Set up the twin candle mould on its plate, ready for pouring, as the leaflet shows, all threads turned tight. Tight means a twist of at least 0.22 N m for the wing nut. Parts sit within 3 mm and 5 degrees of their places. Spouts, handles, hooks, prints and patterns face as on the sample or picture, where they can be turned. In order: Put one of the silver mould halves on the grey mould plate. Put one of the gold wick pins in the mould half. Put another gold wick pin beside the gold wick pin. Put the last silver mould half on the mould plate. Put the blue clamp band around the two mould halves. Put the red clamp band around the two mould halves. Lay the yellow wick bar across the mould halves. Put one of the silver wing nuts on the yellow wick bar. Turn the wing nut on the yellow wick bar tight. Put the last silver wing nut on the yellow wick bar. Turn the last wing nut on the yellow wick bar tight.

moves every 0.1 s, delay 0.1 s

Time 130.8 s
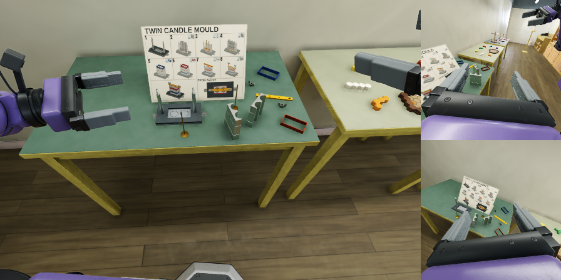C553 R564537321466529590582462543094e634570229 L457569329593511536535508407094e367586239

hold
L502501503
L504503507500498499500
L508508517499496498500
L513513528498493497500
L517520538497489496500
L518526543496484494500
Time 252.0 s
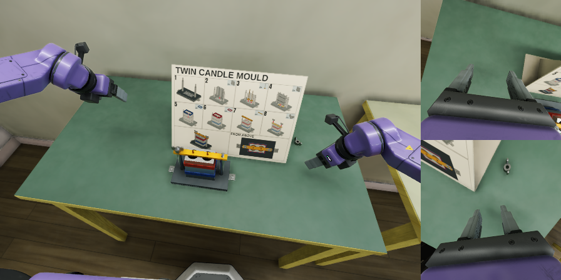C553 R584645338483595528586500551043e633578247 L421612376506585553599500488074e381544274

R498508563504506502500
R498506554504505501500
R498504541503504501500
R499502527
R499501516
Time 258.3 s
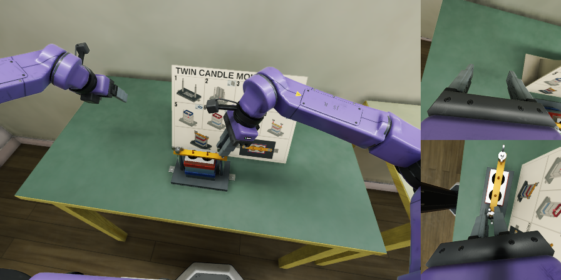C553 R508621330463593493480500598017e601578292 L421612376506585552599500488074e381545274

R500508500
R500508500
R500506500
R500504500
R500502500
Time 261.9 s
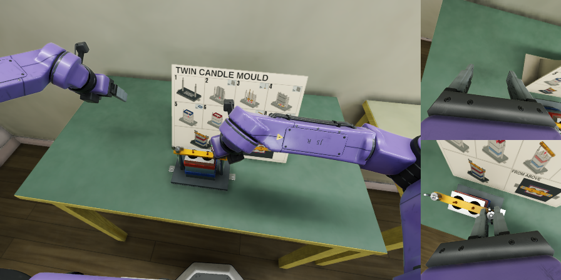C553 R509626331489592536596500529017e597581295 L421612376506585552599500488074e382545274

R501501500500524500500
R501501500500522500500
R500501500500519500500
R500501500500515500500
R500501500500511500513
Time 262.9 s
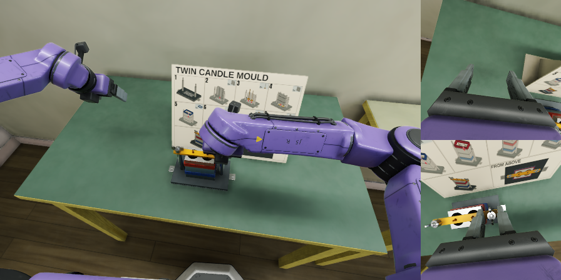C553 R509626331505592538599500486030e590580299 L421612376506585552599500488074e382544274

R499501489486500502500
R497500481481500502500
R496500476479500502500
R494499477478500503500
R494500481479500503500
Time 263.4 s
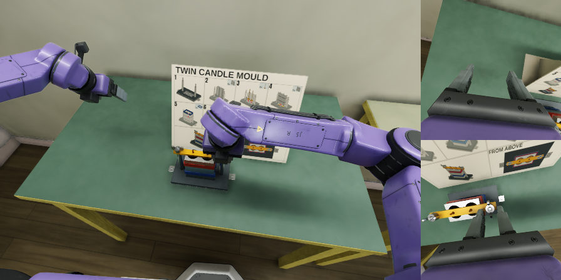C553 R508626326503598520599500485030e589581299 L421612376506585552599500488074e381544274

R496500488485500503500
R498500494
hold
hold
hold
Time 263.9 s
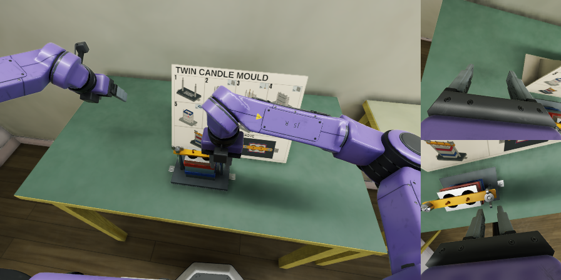C553 R507626321500600500599500485030e588583299 L421612376506585552599500488074e382544274

R500500500500500500470
hold
hold
hold
R499500500
R494500503
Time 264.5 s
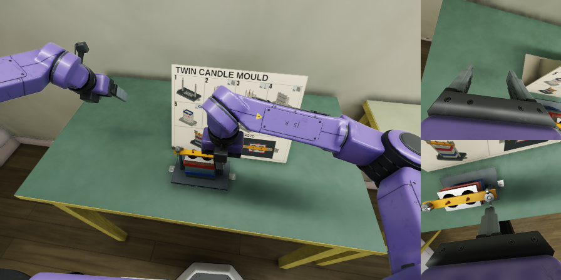C553 R507626321500600500599500485000e588583299 L421612376506585552599500488074e382544274

R489500508
R489500516
R492500523
R498500530
R503500532
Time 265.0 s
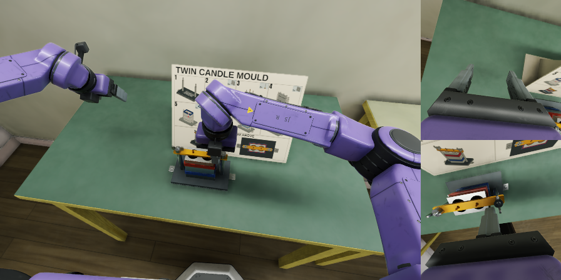C553 R504626326500600500599500485000e584582301 L421612376506585552599500488074e382544274

R510500529
R516500523
R522500512
R526500503
R525500492
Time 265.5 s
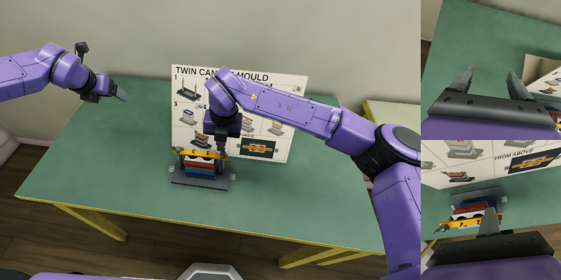C553 R509626336499600500599501485000e584580301 L421612376506585552599500488074e382544274

R521501484500500499500
R512501474
R502500469
R492500469e502507498
R484499475
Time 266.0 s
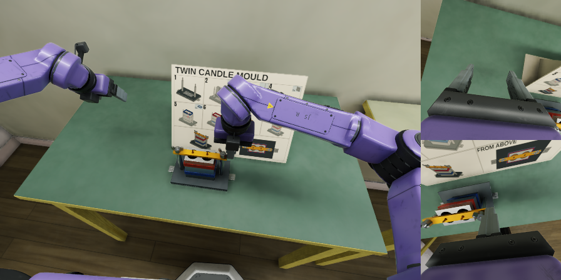C553 R515627329500600500599500485000e592581297 L421612376506585552599500488074e381544274

R478500486
R474500497
R475500508
R479500516
R489500525
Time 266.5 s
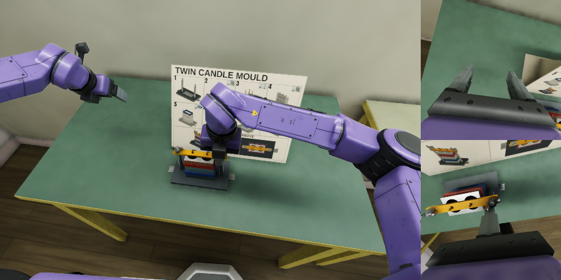C553 R506627324500600500599500485000e585583300 L421612376506585552599500488074e381545274

R499500532
R509500531
R516500526
R522500513
R526500502
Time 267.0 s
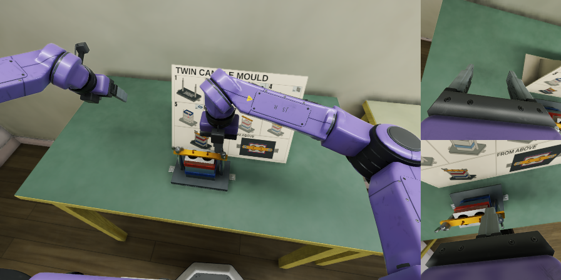C553 R507627336500600500599500485000e582581301 L421612376506585552599500488074e382545274

R525500492
R521501484
R512501475
R502500469
R492500469
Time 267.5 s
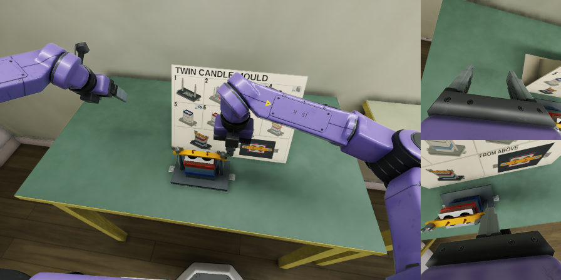C553 R515627331500600501599500485000e591581298 L421612376506585552599500488074e381545274

R484500474
R478500486
R474500497
R475500508
R479500516
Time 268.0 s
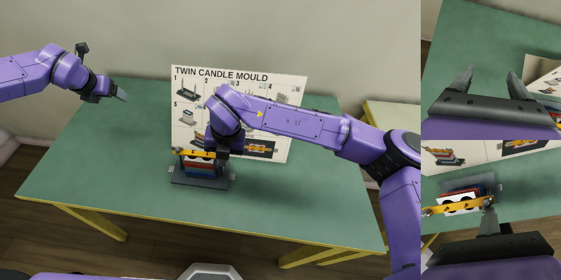C553 R507627324500600500599500485000e588582299 L421612376506585552599500488074e381545274

R489500525
R499500532e490501503
R509500531e497500501
R516500526
R522500513
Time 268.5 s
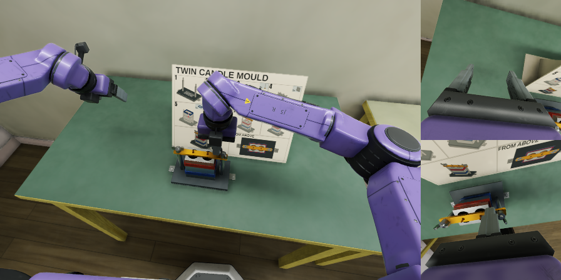C553 R505627334500600500599500486000e582581301 L421612376506585552599500488074e382545274

R526500503
R525500492
R521500484
R512500474
R502500469
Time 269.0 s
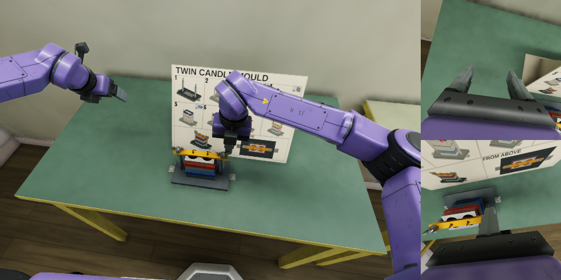C553 R514627333500600500599500485000e589581298 L421612376506585552599500488074e381545274

R492500469
R484500475
R478500486
R473500497
R475500508
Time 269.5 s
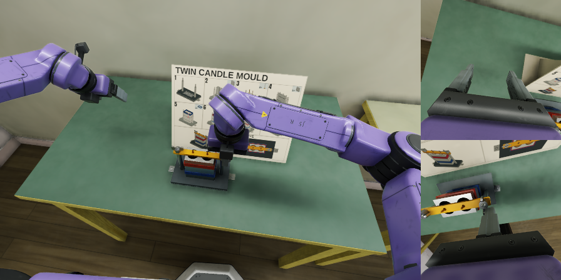C553 R510627324500600500599500485000e590583298 L421612376506585552599500488074e381545274

R479500516
R489500525
R499500532
R509500531
R516500525
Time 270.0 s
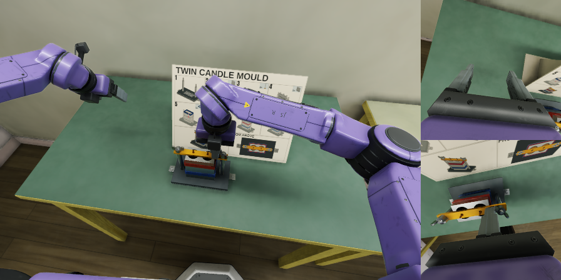C553 R504627332501600500599499485000e582581301 L421612376506585553599500488074e382545275

R522500513
R527500502
R526500492
R521501483
R511501475
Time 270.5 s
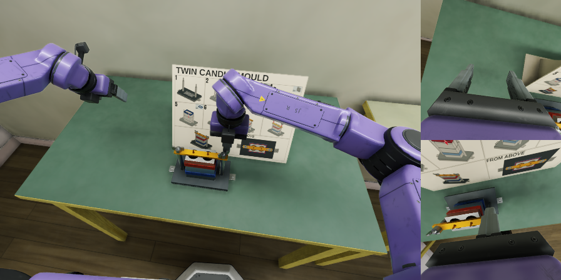C553 R513627335500600500599500485000e588581299 L421612376506585552599500488074e382545274

R503500468e511508494
R498500466e509508495
R497500468
R492500477
R487500486
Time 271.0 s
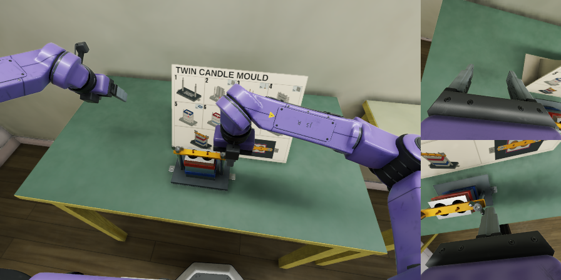C553 R514627323500600501599500485000e593583297 L421612376506585552599500488074e382544274

R482501494
R483500500
R488500501
hold
R499500500
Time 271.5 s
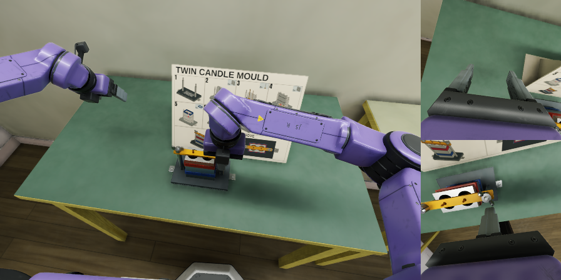C553 R508627321501600500599499485000e589583298 L421612376506585552599500488074e382544274

hold
hold
hold
R499500500500500500540
R500500500500500500540
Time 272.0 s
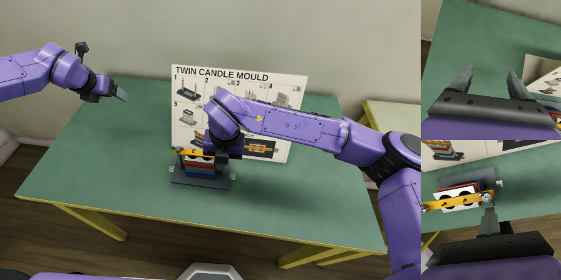C553 R508628321500600500599500485000e588583299 L421612376506585552599500488074e382544274

R500500500500500500539
hold
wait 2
R501500503
R502500509
R503500516
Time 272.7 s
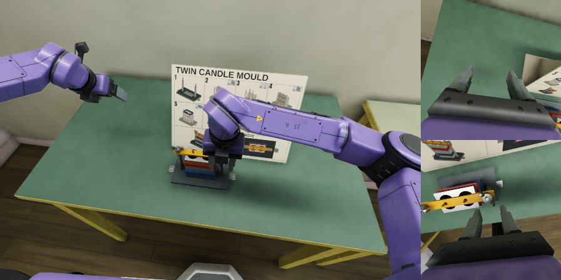C553 R508628321500600500599500485042e588583299 L421612376506585552599500488074e382544274

R503500522
R503500522
R503501518
R502501511
hold
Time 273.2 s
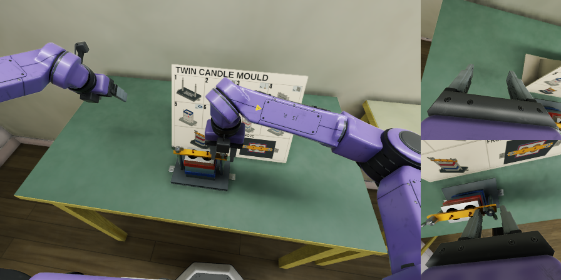C553 R509628329500600500599500485042e587582299 L421612376506585552599500488074e382544274

hold
hold
R500500500500500500460
R500500500500500500460
R500500500500500500460
hold
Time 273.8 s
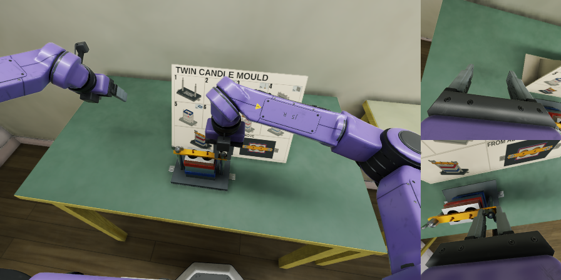C553 R509628330500600500599500485016e587582299 L421612376506585552599500488074e382544274

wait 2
R500500500500509500500
R500500500500525500500
R500500500500543500500
R500500500500557500500
R500499500500564500500e497520497
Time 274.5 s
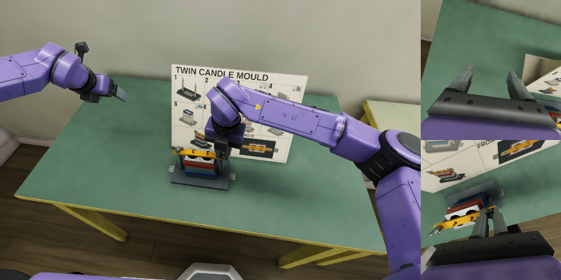C553 R509628330500600500593500464016e587583299 L421612376506585552599500488074e382544274

R500499500500568500500
R500499500500567500500
R500499500500565500500
R500499500500559500500
R500499500500551500500
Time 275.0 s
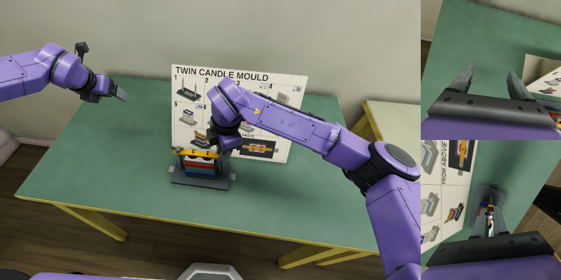C553 R509628330500600500525500403016e585591298 L421612376506585552599500488074e382545274

R500499500500541500500
R500499500500531500500
R500499500500524500500
R500499500501519500500
R500499501501515500500
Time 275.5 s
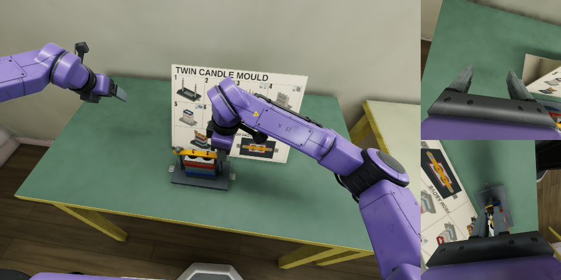C553 R509628330500600500468500405016e583596297 L421612376506585552599500488074e382544274

R500499501501512500500
R500499501500509500500
hold
R500499501500504500500
hold
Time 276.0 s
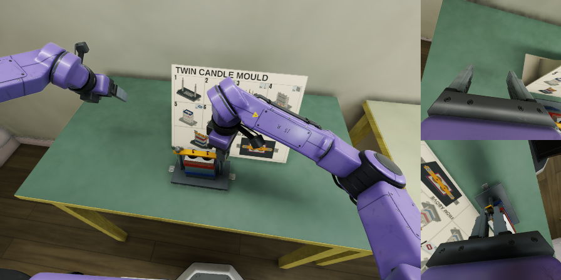C553 R509628330500600500454500411016e583597297 L421612376506585552599500488074e381545274

hold
hold
R500499501501505500500
R500499501501508500500
R500499501501508500500
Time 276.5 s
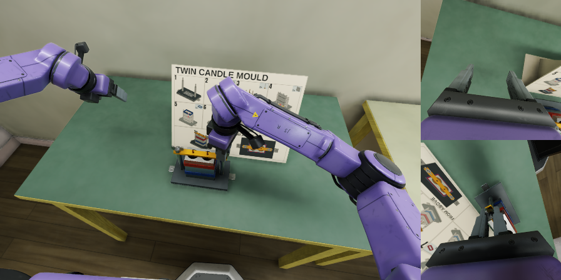C553 R509628330500600500451500413016e583597297 L421612376506585552599500488074e381544274

hold
hold
hold
R500499501500502500527
hold
hold
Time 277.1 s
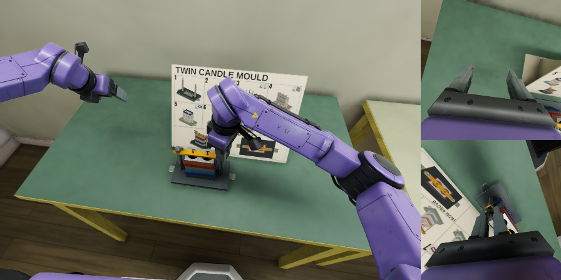C553 R509628330500600500447500415024e582598297 L421612376506585552599500488074e381545274

hold
R500498499
R500493499
R501486499
R503477499500499500500
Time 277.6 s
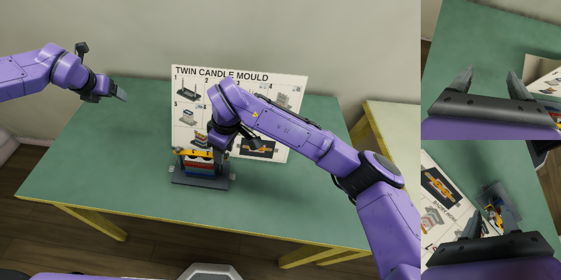C553 R509627330500600500446500416043e582597297 L421612376506585552599500488074e381545274

R508474499500495499500
R516476497499489498500
R524481496499484497500
R531485495498480497500
R534487495498479496500
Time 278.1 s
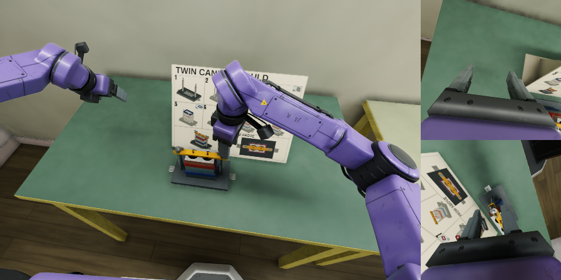C553 R512619329501600500452500412043e586590298 L421612376506585552599500488074e382545274

R535489495498478496500
R534489495499478496500
R532489496499479496500
R528490496499482496500
R523492497499485497500
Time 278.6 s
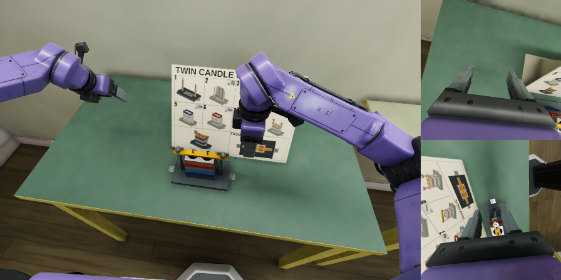C553 R526614327507600499481500402043e597582295 L421612376506585552599500488074e381545274

R518494497500488498500
R512496498500492498500
R508497499500495499500
hold
hold
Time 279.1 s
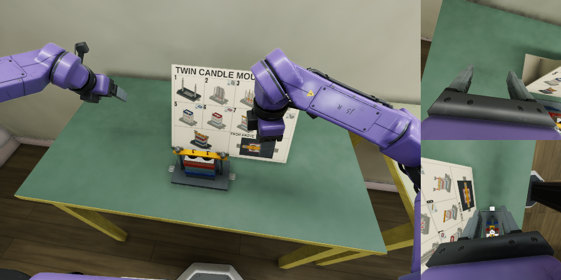C553 R535611326511599500501500400043e603577292 L421612376506585552599500488074e381545274

hold
hold
hold
hold
hold
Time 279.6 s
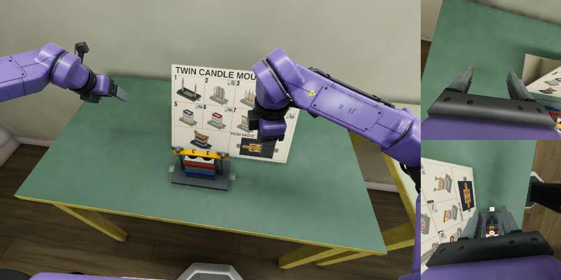C553 R535610326511599500502500400043e603577291 L421612376506585552599500488074e382545274

hold
hold
hold
hold
hold
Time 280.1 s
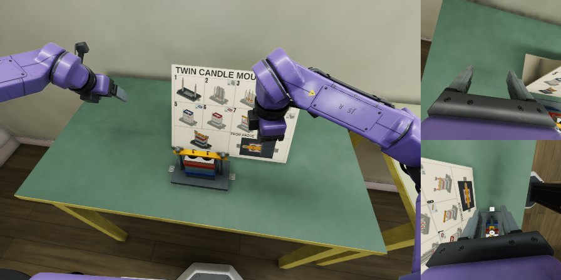C553 R535610326511599500502500400043e603577291 L421612376506585552599500488074e382544274

done
